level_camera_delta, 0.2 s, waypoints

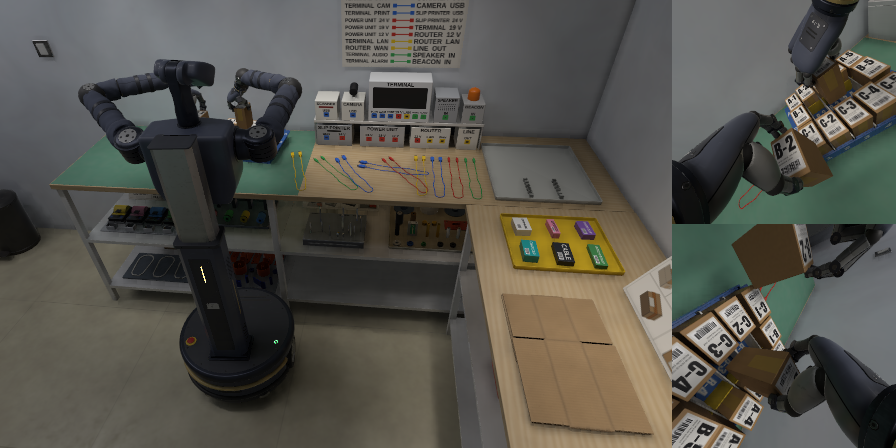R -477 874 2007, 24 85 47, -97 16 20, 49, tips 15 15 124, 24 80 125, 7 78 126, -10 43 56, -22 42 51. L -651 837 1888, 0 100 -1, -21 -1 -98, 73, tips 15 -4 125, 24 -91 125, 6 -92 125, -10 -42 56, -22 -42 51. Base. Camera 1091, -2 62 78, 100 3 0

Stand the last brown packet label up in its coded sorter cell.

R500530500499500500486t501525495i499487498m499487497r500500500l500500500 L500500500500500500486t501475499i499513500m500511499r500500500l500500500 B500500500
